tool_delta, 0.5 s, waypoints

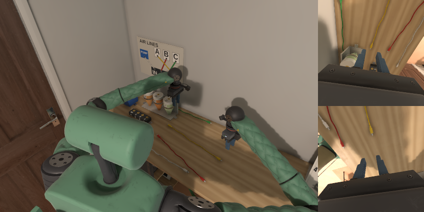R 323 900 785, 2 100 -3, 78 0 63, 31. L 57 865 1137, 2 100 -1, -65 0 -76, 31. Base. Camera 1094, -4 61 79, 100 6 0

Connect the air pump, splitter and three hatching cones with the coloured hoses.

R564523626498444492500 L460516662502446514500
